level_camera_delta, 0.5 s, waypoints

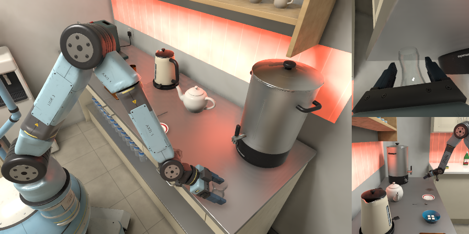R 156 716 448, 82 57 -7, 9 0 100, 74. Camera 1608, -1 63 78, 100 1 0

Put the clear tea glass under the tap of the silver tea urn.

R502503500500500500461
